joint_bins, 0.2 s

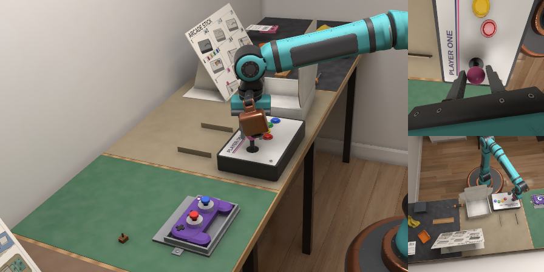R joints -41 -4 104 0 80 -84, 481 360 959, 0 0 -100, -82 -57 0, 41. Base. Camera -313 1335 1680, 62 -61 -49, -73 -68 -8

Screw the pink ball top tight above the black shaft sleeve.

128 128 128 128 128 43 96 128 128 128
